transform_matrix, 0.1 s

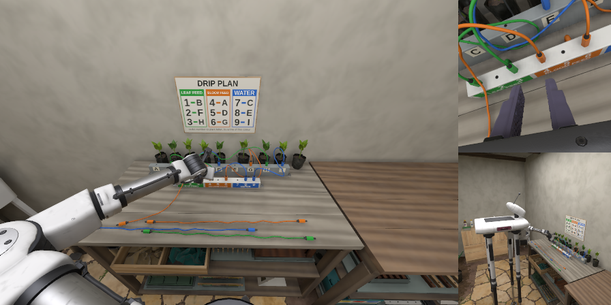R 780 117 951, 64 1 -77, -12 -99 -11, 27. Base. Head 0 34. Camera 258 0 1436, 83 0 -56, 0 -100 0
matrix: 0.758 -0.117 0.642 0.780 -0.163 -0.987 0.013 0.117 0.631 -0.115 -0.767 0.951; gripper: 0.027
base: 0.000 0.000 0.000
head: 0.001 0.601

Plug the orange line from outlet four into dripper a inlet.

matrix: 0.809 -0.327 0.489 0.747 -0.401 -0.914 0.053 0.154 0.430 -0.239 -0.871 0.964
head: 0.003 0.602
